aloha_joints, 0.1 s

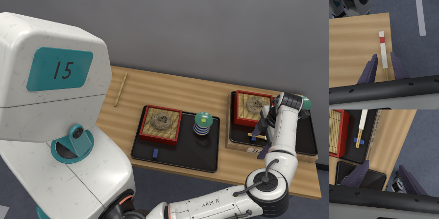R joints 113 36 -122 62 -65 84 -113, 582 -326 1020, 0 0 -100, -73 -68 0, 86. L joints 53 102 -77 116 105 -82 -134, 200 435 884, -33 -24 -91, -59 80 0, 38. Torso joints 386. Base. Camera -6 -346 1866, 44 37 -82, 68 -73 4
[0.931, 1.788, -1.345, 2.018, 1.839, -1.433, -2.339, 0.29, 1.977, 0.625, -2.137, 1.083, -1.130, 1.460, -1.979, 0.67, 0.386, 0.000, 0.000, 0.000]

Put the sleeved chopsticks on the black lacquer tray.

[0.920, 1.765, -1.356, 2.005, 1.822, -1.418, -2.349, 0.29, 1.976, 0.623, -2.137, 1.081, -1.129, 1.461, -1.980, 0.67, 0.386, 0.000, 0.000, 0.000]
